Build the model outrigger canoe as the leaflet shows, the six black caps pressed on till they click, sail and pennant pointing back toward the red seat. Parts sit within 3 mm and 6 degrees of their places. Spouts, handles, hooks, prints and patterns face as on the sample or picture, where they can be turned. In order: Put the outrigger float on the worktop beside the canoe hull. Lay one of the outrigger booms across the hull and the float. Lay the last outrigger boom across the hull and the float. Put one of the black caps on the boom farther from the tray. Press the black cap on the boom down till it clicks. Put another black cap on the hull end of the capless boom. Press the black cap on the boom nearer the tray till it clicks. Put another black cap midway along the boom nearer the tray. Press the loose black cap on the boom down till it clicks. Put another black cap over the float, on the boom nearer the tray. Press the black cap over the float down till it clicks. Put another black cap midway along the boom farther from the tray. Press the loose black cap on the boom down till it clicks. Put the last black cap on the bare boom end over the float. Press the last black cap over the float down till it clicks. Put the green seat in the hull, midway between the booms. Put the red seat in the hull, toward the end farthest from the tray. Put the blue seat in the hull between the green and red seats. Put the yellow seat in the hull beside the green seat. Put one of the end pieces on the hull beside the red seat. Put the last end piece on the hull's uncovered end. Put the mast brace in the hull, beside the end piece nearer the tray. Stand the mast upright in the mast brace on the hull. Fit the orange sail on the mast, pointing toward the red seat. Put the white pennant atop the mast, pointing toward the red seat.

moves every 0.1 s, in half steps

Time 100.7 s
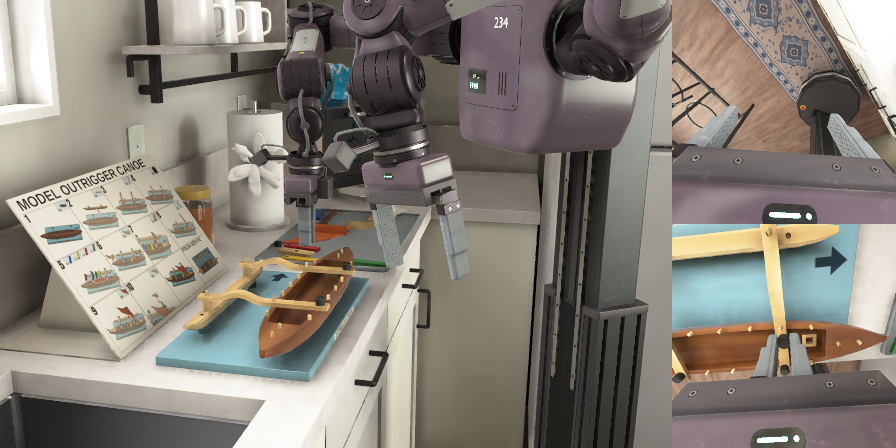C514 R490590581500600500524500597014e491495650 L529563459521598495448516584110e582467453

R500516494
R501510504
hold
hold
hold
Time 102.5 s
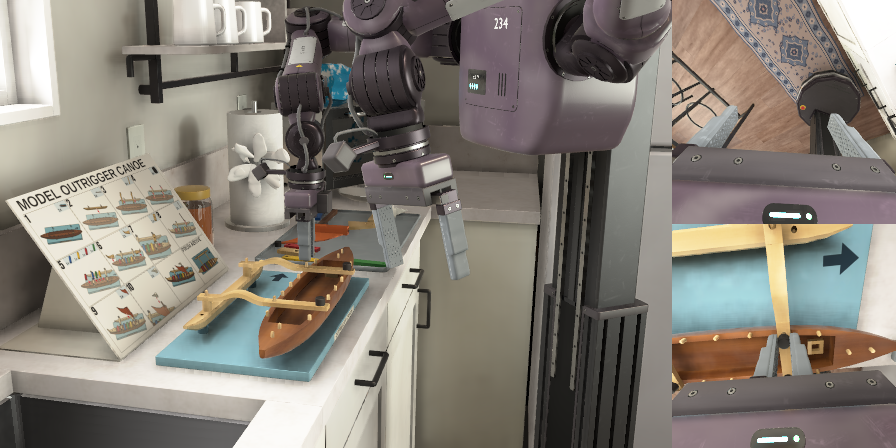C514 R489596581500600500524500597014e490497649 L529563459521598495448516584110e582467453

R501516502
R501512502
hold
R501500502
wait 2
R501500502500498500510
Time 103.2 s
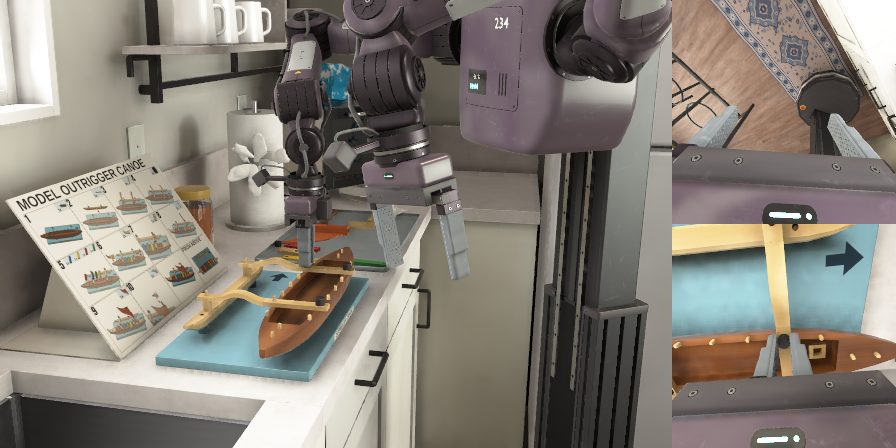C514 R489599581500600500524500597014e490498648 L529563459521598495448516584110e582467453

hold
hold
hold
hold
hold
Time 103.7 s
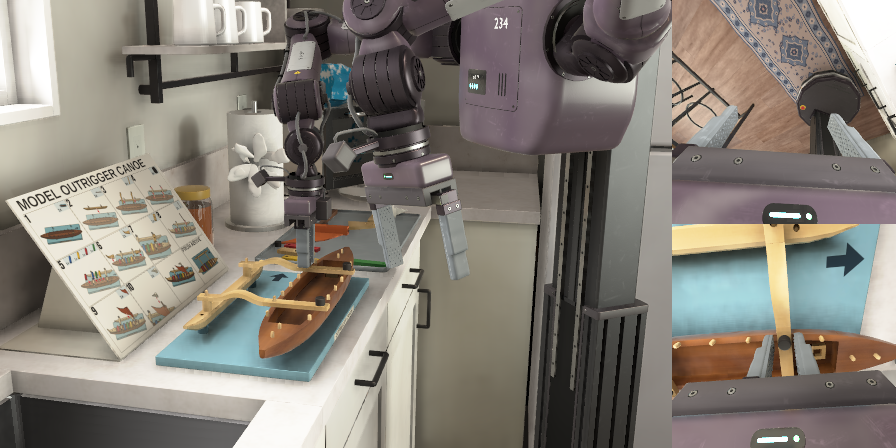C514 R489599581500600500523500597024e490498648 L529563459521598495448516584110e582467453

R505496502
R503488503
R501482502
R501482502
R501486502
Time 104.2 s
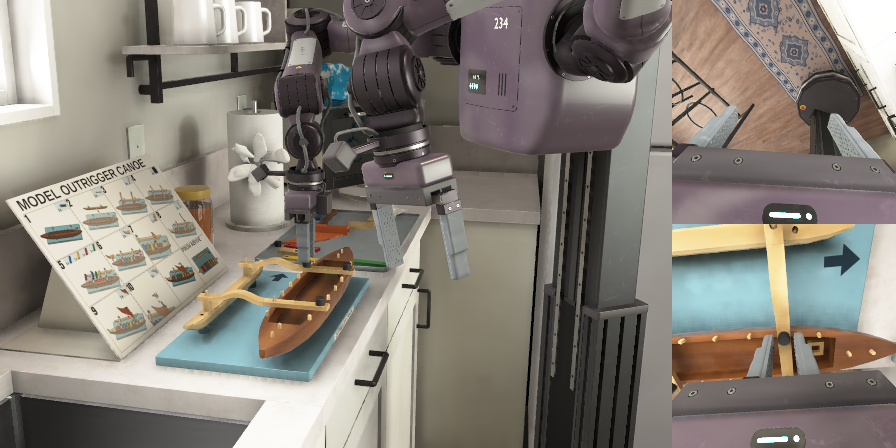C514 R489596581500600500523500597024e491497649 L529563459521598495448516584110e582467453

hold
hold
R503500501500500500476
hold
R503498501
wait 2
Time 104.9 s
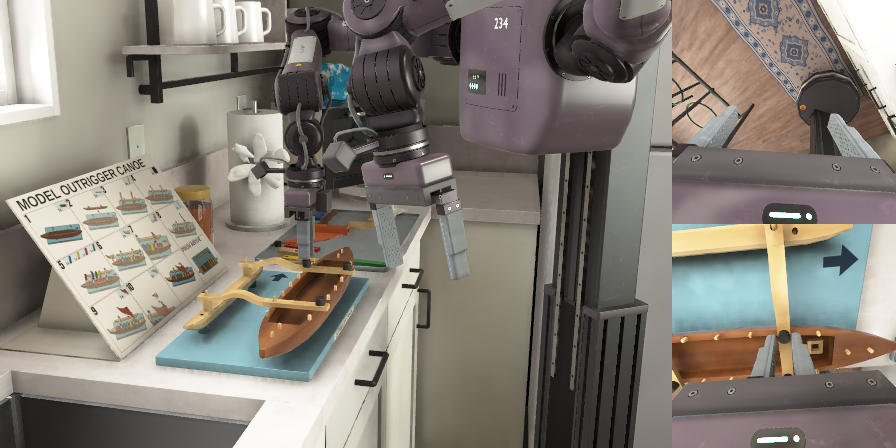C514 R489595581500600500523500597011e491497649 L529563459521598495448516584110e582467453

hold
R501502502
R501510502
R503520501
R503524501
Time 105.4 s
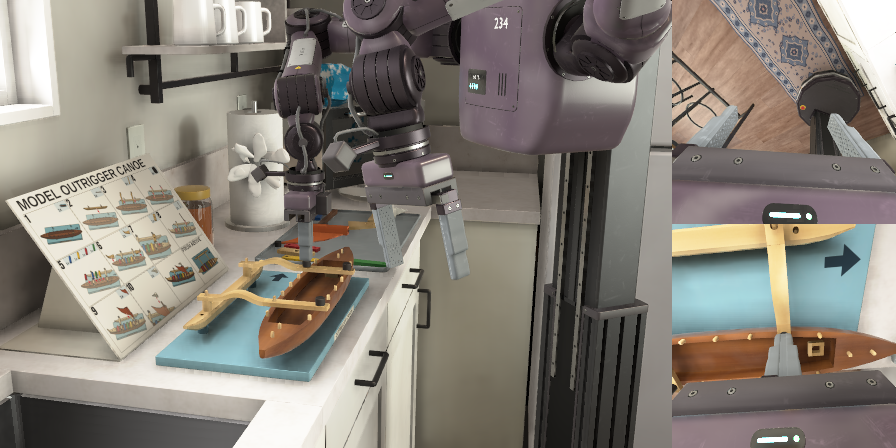C514 R489597581500600500523500597000e490498648 L529563459521598495448516584110e582467453

R503532503
R503534503
hold
hold
hold
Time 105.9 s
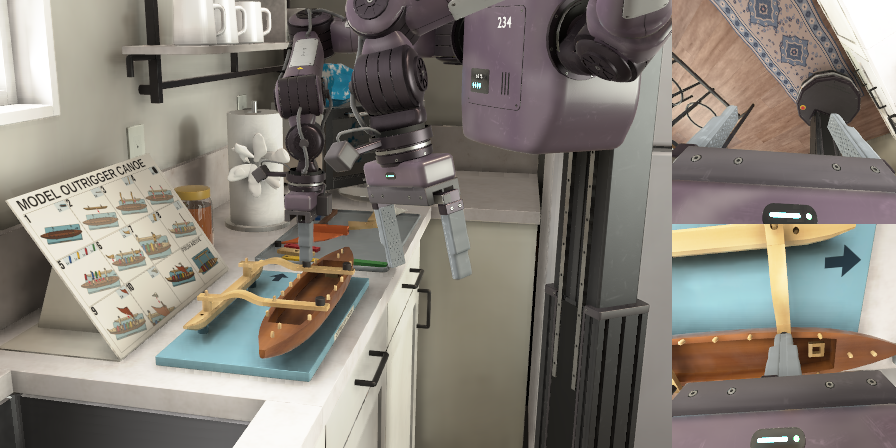C514 R489597581499600500523500597000e490498648 L529563459521598495448516584110e581467453

R503510503500500500519
R501490504
R498468513
R495456529499502504500
R487476560501502510500e519482544
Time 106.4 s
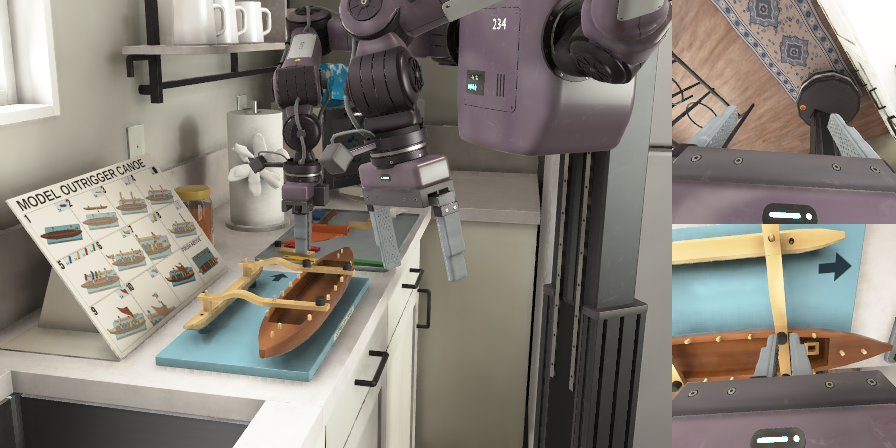C514 R487592584498600500523500597019e492496652 L528563458522598495448516584110e582467453

R476502589503500514500e530490564
R466516609504500518500
R461520621505500520500
R463520625505500520500
R465518624505500521500
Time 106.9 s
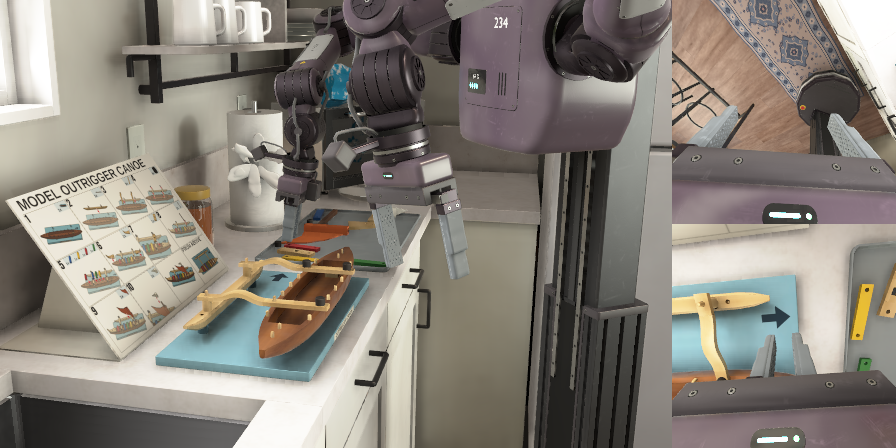C514 R478595613482598504523500597019e507496676 L529563459521598495448516584110e582467453

R468518623505502521500
R475518625505502521500
R479518624505500521500
R483518622505500521500
R487518617507500521500
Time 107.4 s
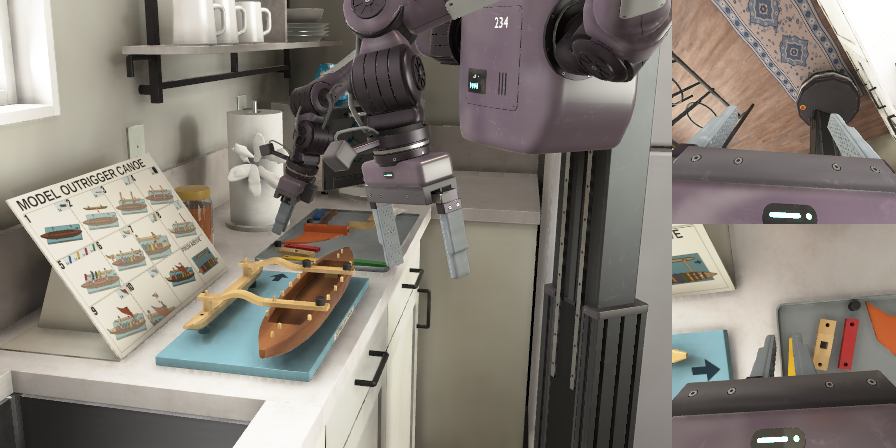C514 R471600644465593508524501597019e537500695 L529562459521598495448516584110e582467453

R493516604507500519500
R499512589503500516500
R505512575503500514500
R504518556504500511500
R505522539503500508500
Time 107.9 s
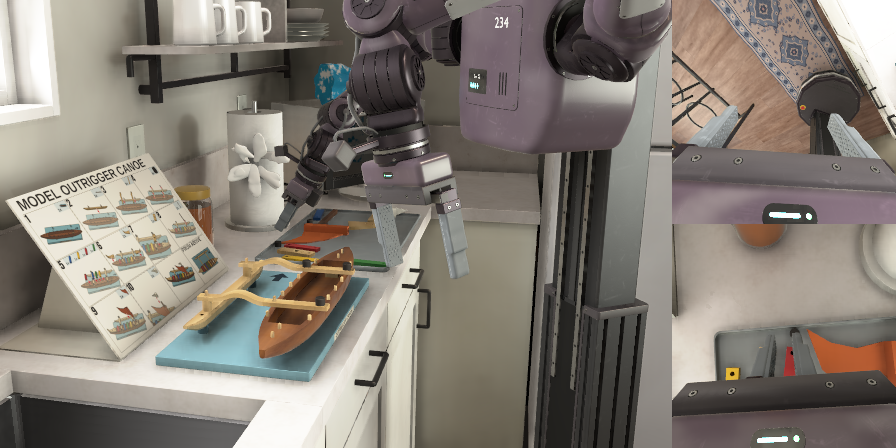C514 R470605671451586513525500597019e554499699 L529562459521598495448516584110e582467453

R503522520
R502520506
R502510499501500502500
hold
hold
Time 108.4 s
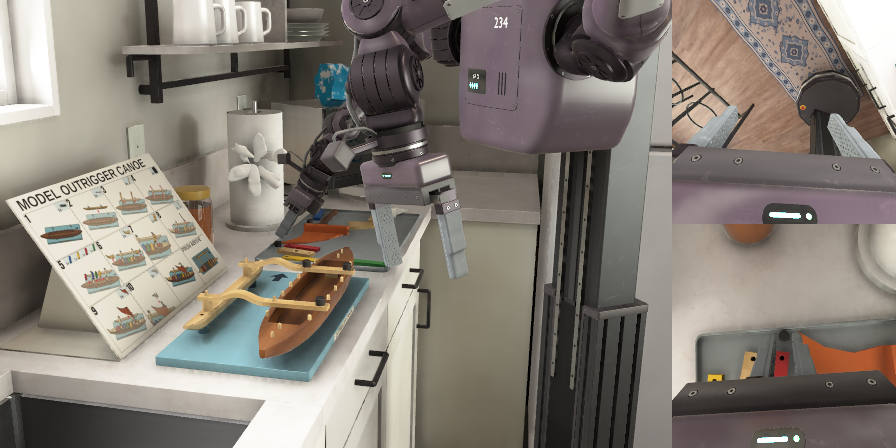C514 R470610674449585513525500597019e552498699 L529563459522598495448516584110e582467453

hold
hold
hold
hold
R501500497
hold
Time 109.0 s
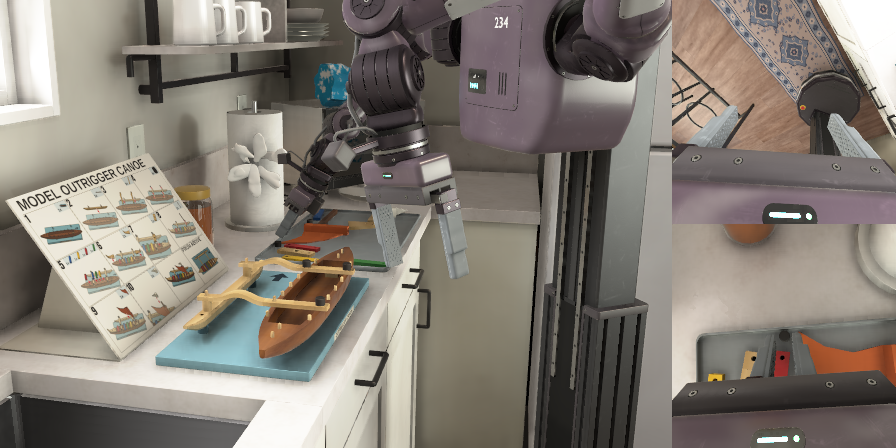C514 R470610673449585513525500597019e552498699 L529563459521598495448516584110e582467453

hold
hold
R498506501e480498496
R494516502e468498494
R492518503497500499500e468500494
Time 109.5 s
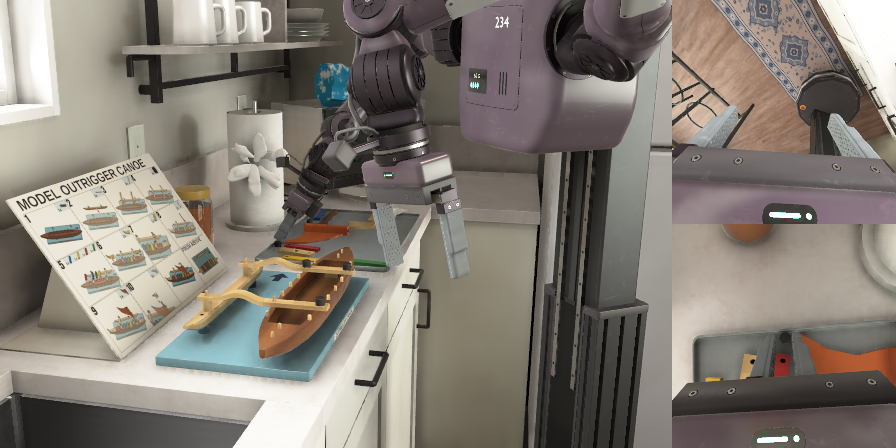C514 R469612673449585513525500597019e549498699 L529562459521598495448516584110e582467453

R492516503e472502493
R494512502e475502496
R498508501e484502495
Re485502494
hold
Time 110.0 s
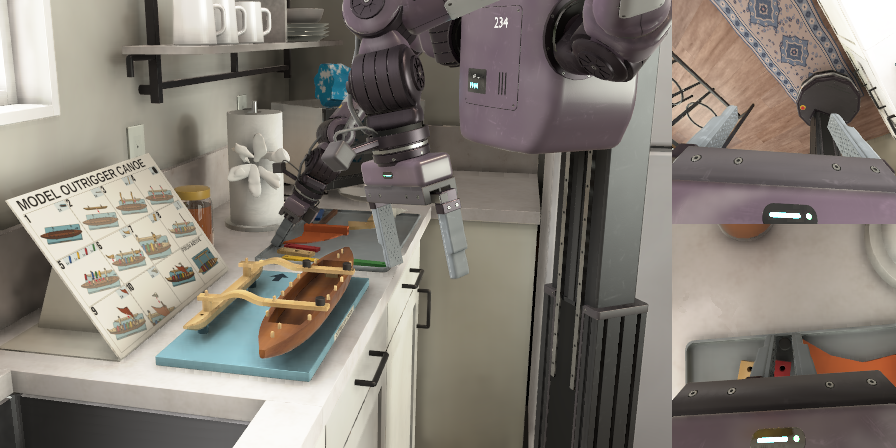C514 R468615674450585512525501597019e544498698 L529562459521598495448516584110e582467453

R502498499
R500498500501500502481
hold
hold
R504498499
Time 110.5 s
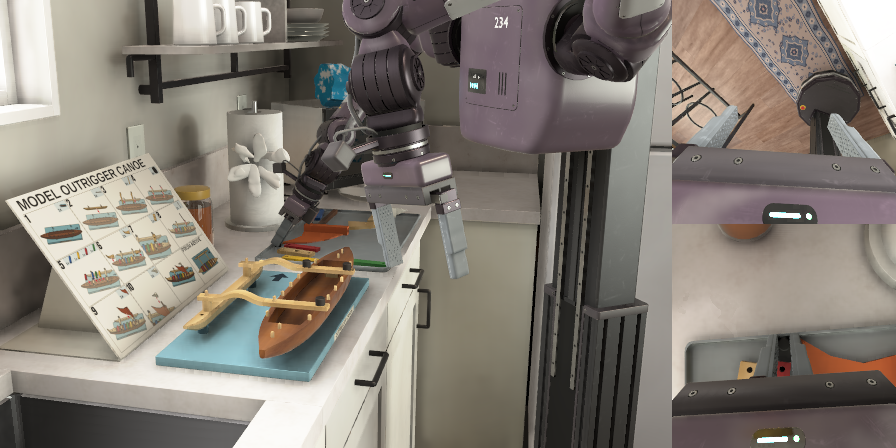C514 R467615674449585513525500597014e544498697 L529563459521598495448516584110e582467453

hold
hold
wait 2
R501478497
R501458491
R496456470500496500500
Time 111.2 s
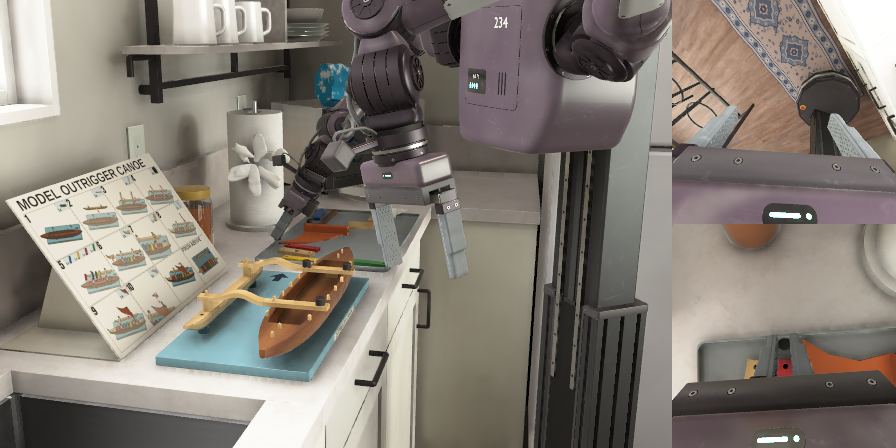C514 R467611673449585512525501597014e547497698 L529563459522598495448516584110e582467453

R490462440500494500500
R483466408500492500500
R479468389500490500500
R480468380502488499500
R485468376500488500500
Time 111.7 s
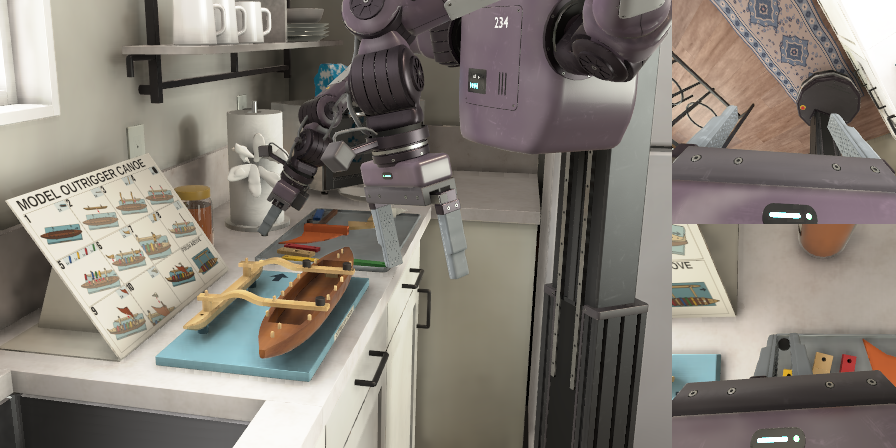C514 R462601645448585508515500599014e537499695 L529563459522598495448516584110e582467453

R489468377500490500500
R492468378500490500500e401510447
R494468377500488500500
R494468379500488500500
R501472387500490500500
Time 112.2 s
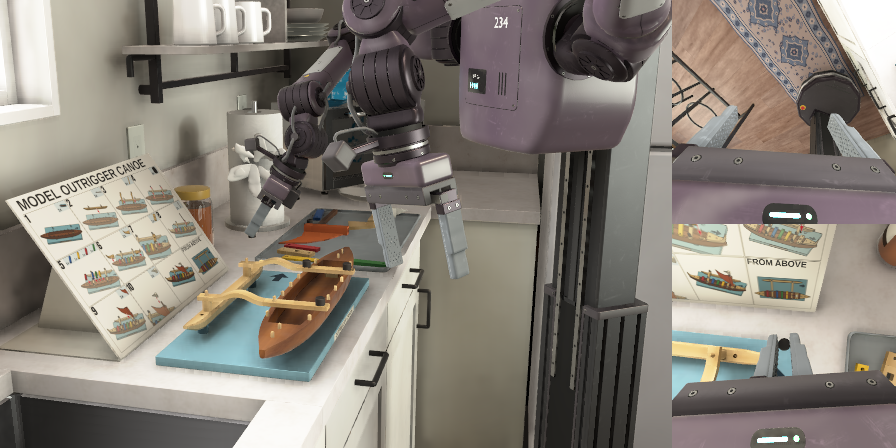C514 R459592611448585502504500600014e512502681 L529563459521598495448516584110e582467453

R503474398500492500500
R503478412500494500500
R504482427500494500500
R505494441500494500500
R504506456500496500500e473502452
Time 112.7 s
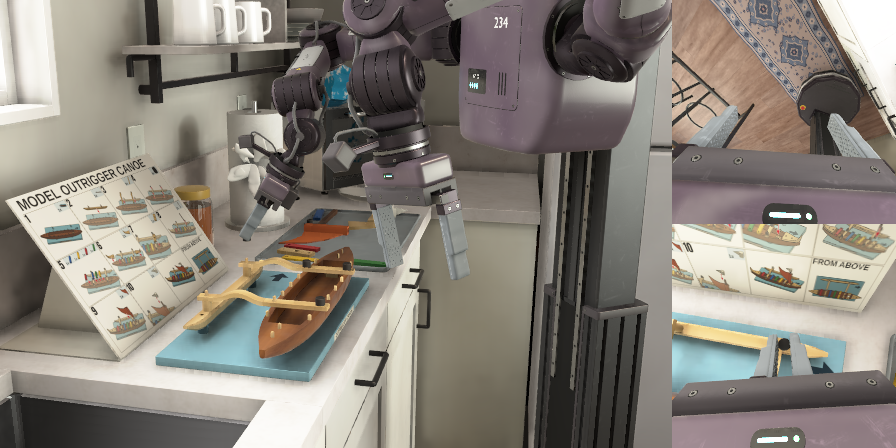C514 R460589590448585499498500600014e497503662 L529563459521598495448516584110e582467453

R504514475
R502516493
R503510501
hold
hold
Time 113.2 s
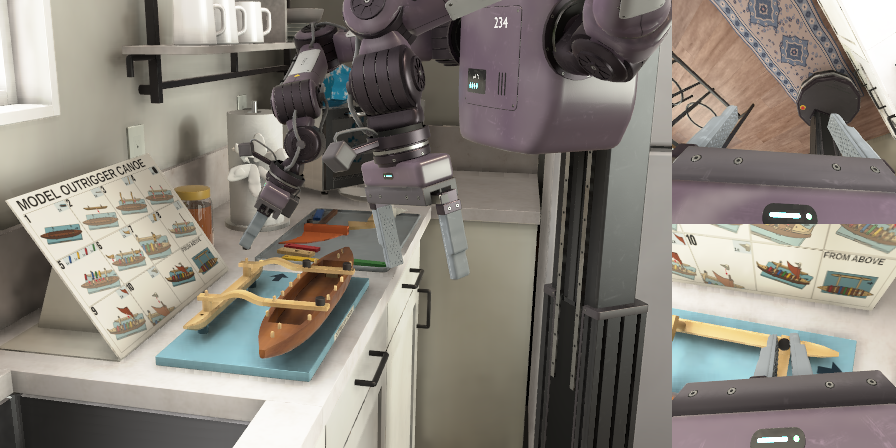C514 R460591588448585499498500600014e495504658 L529563459521598495448516584110e582467453

hold
hold
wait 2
R501500504
hold
hold
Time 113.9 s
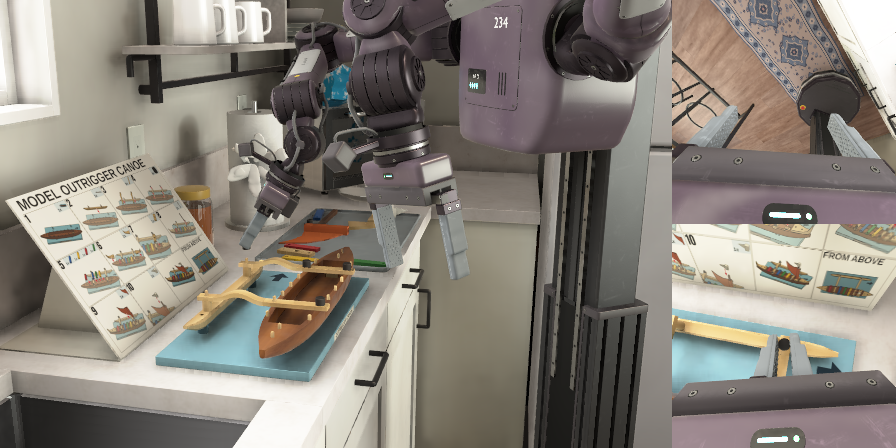C514 R460591588448585499498500600014e495504659 L529563459521598495448516584110e582467453

R503498501
hold
R503502501
R501512502
R501518502500498500500
R501518502
R503518501
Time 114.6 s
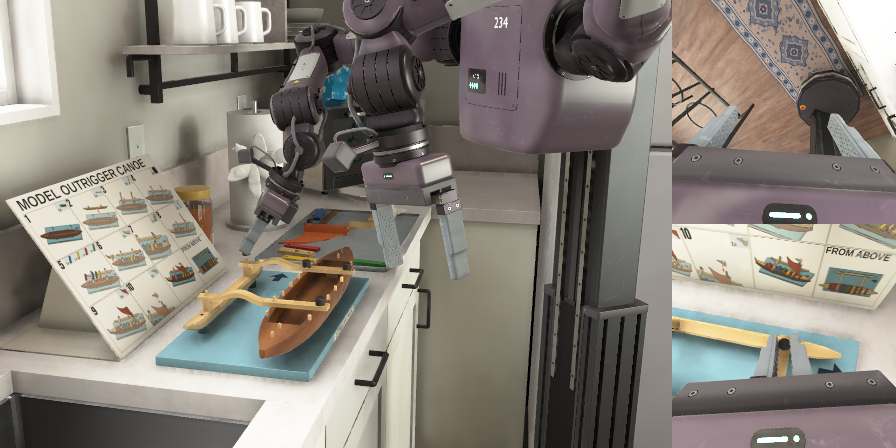C514 R460595588448585499497500600014e495506659 L529563459521598495448516584110e582467453

R503516501
R503512501
hold
hold
R501500502500500500510
hold
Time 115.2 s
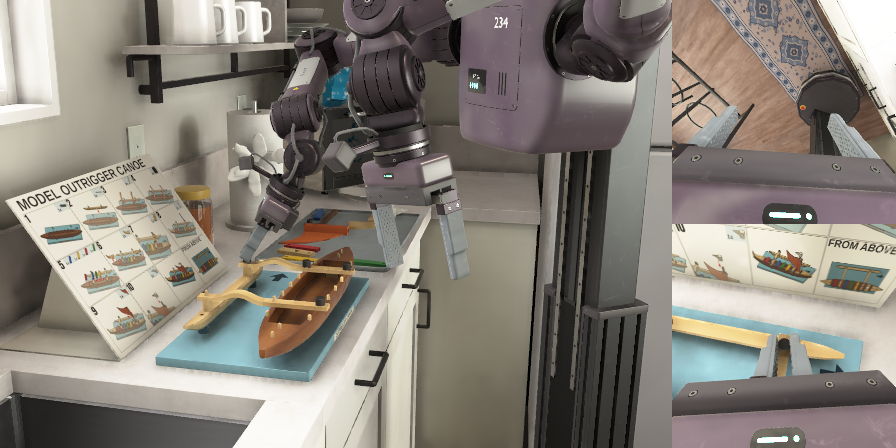C514 R460598588448585498497500600014e495507659 L529563459521598495448516584110e582467453

hold
hold
R503498501
R503490501499500496500
R503484501501500489500
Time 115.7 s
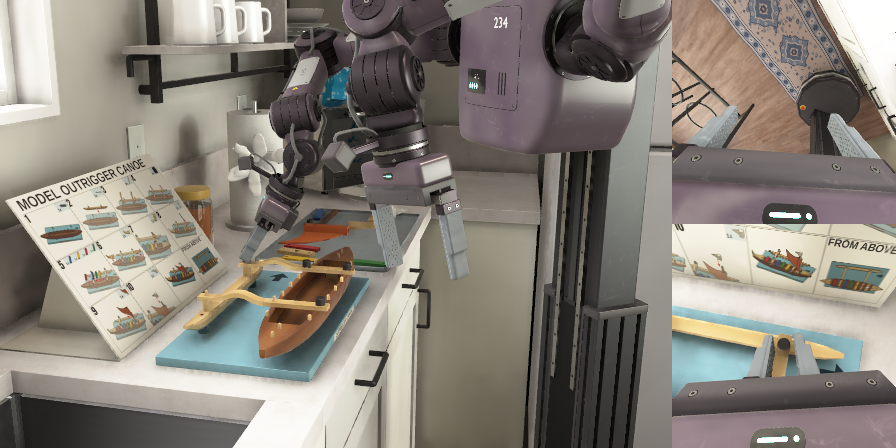C514 R460597588449586498497500600024e495507659 L529563459521598495448516584110e582467453

R503488501501500472500
R504494501502500457500
R504496501501500449500
R506496500501500449500
R506494500500500458500
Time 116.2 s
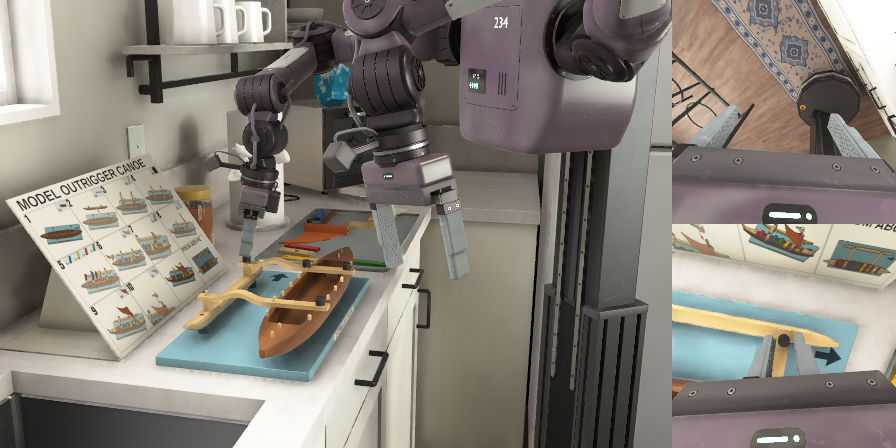C514 R460596588485599500497500600024e493504655 L529563459521598495448516584110e582467453

R506496500500500468476e487488469
R504496501500500483500
hold
hold
hold
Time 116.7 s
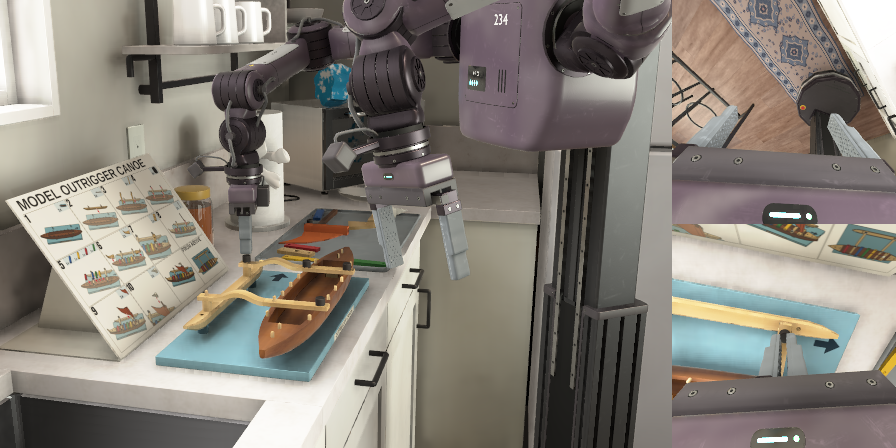C514 R461595588500600500497500600006e492502651 L529563459521598495448516584110e582466453

hold
R501502502
R501510502
R503520503
R503524503
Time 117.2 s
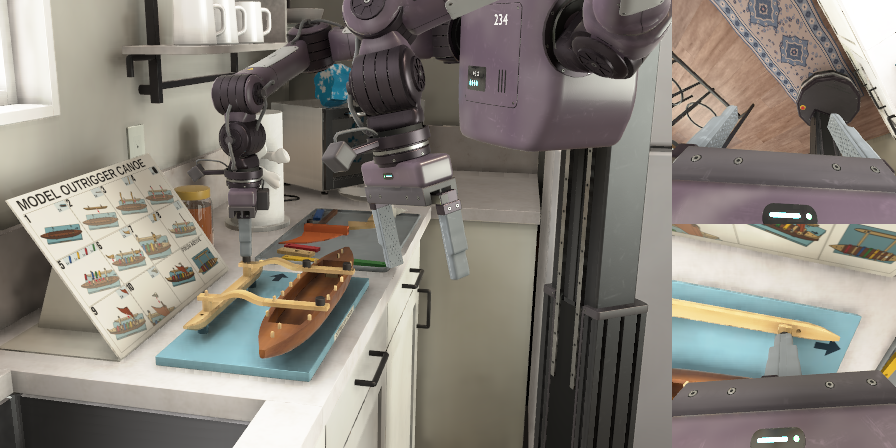C514 R461597588500600500497500600000e492503651 L529563459521598495448516584110e582466453

R503530503
R503532503
hold
hold
hold
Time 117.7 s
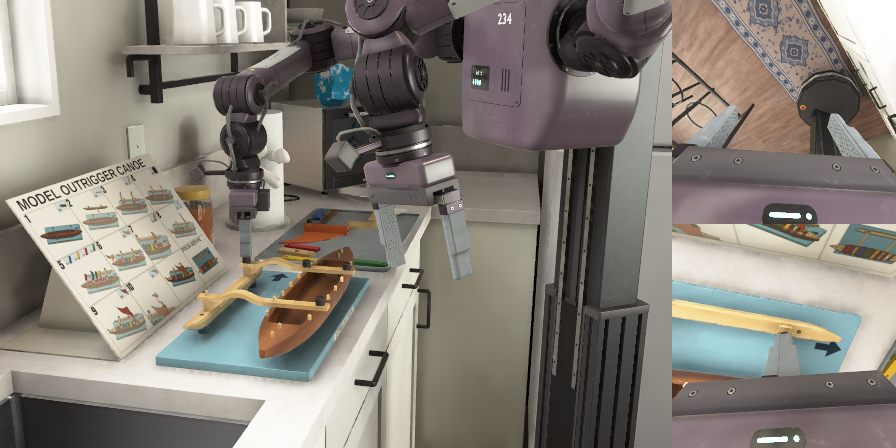C514 R461597588499600500497500600000e491504650 L529563459521598495448516584110e581466453

R503508503499500498520
R504486505e498484501
R505466515500504500500
R510456530499508504500
R518474566500516506500
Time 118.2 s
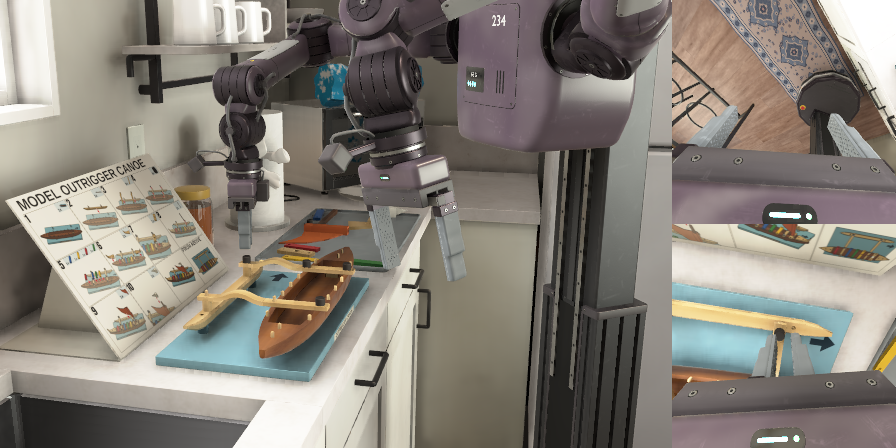C514 R461592591499600500500500600020e493500654 L528563458522598495448516584110e582466453

R521498598500524506500
R522512619501528508500
R522516626501530510500
R523516628501532510500
R523516628503532509500
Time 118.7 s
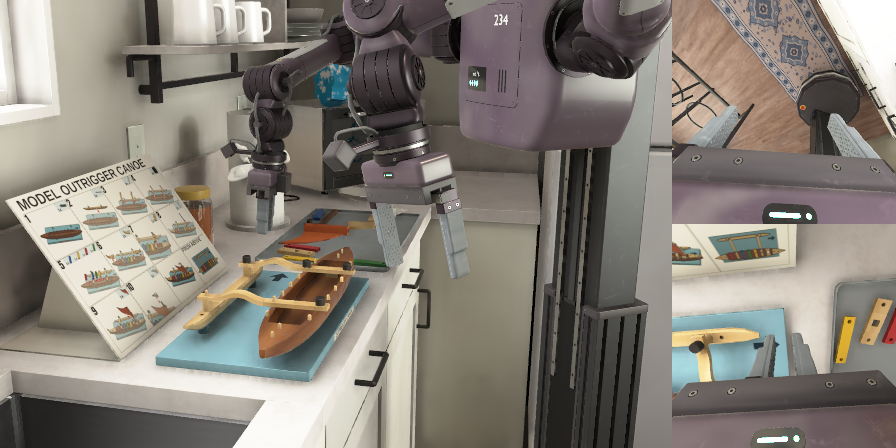C514 R466593619492600502523500597020e511500679 L529562459521598495448516584110e582466453

R525514629503530509500
R527514628503530509500
R525512629505532509500
R525514629505532507500
R523514629505530509500
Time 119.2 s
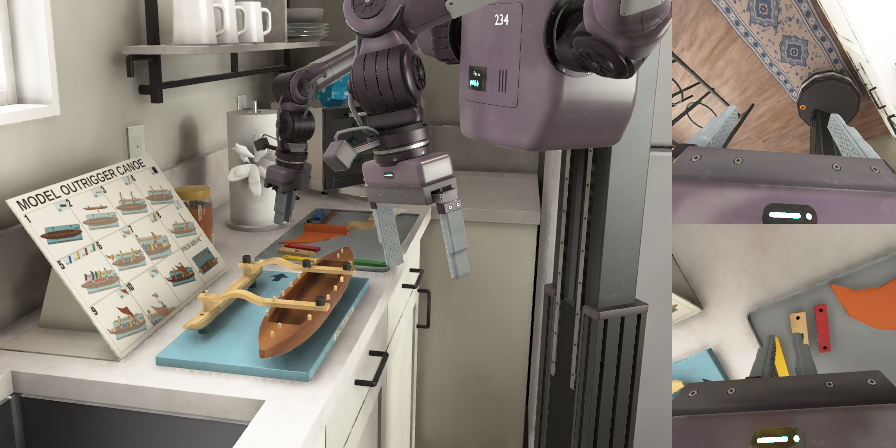C514 R473598658484598509554500584020e535498695 L529562459521598495448516584110e582466453

R525514627507530508500e571492522
R526514624506530506500e558494516
R526512624506530506500e554494509
R525512616506530506500e541496507
R521512605506526506500
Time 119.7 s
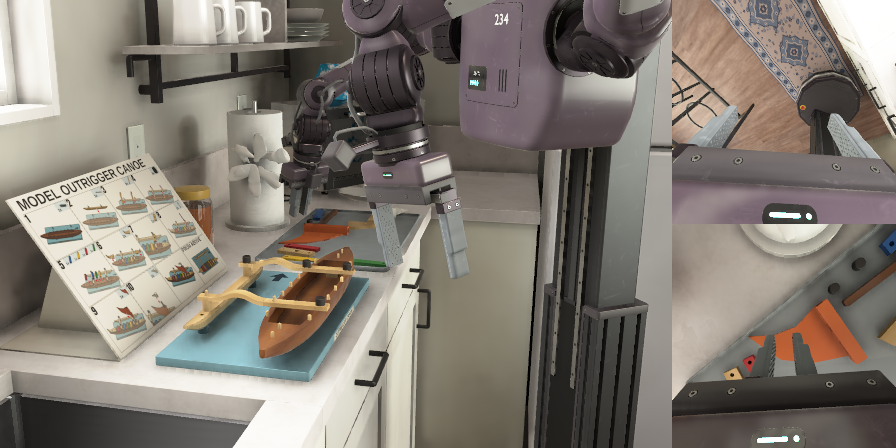C514 R479602690482597519574500567020e553496699 L529562459521598495448516584110e582466453

R519510591506522506500
R518512576506518504500
R514516559505514502500
R511518543504510501500
R508520523503506501500
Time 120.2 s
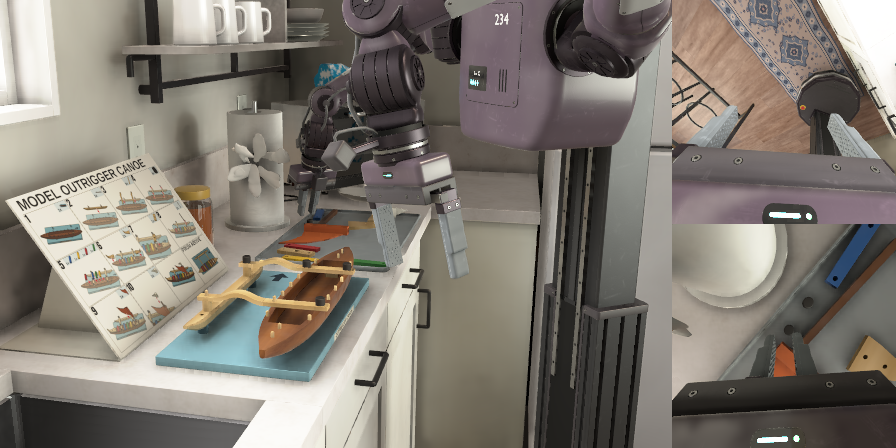C514 R484607713483595527585500552020e554495699 L529562459521598495448516584110e582466453

R505518507
hold
R503500497
hold
hold
hold
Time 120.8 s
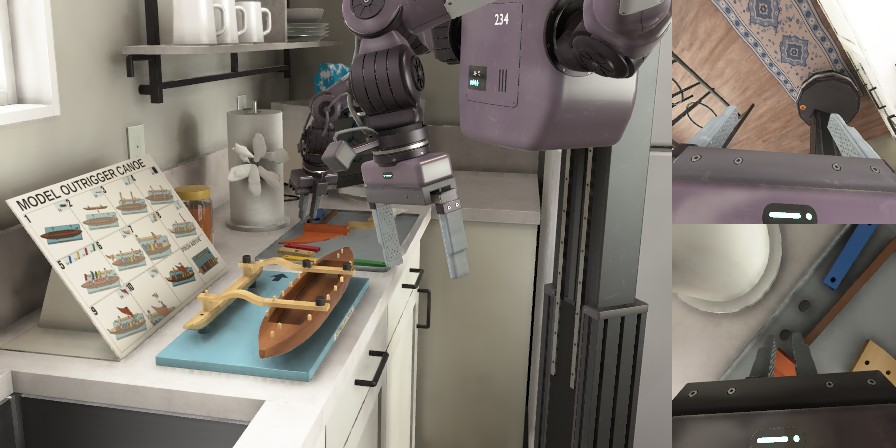C514 R484610713483595528586500551020e553495699 L529563459521598495448516584110e582466453

hold
hold
R503498497
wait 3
R501508504
R500518506500502500500
